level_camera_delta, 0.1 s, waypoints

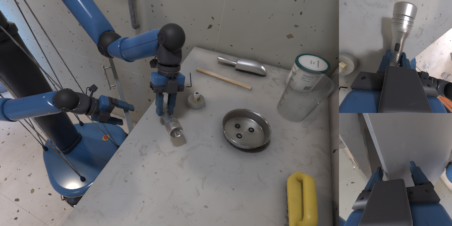R -182 617 521, 72 64 25, -60 77 -21, 77. L -19 488 430, -10 92 -37, -93 -22 -30, 28. Camera 1460, 0 76 65, 100 1 0

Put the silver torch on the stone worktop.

R471483492500500501497 L528492467504500499472
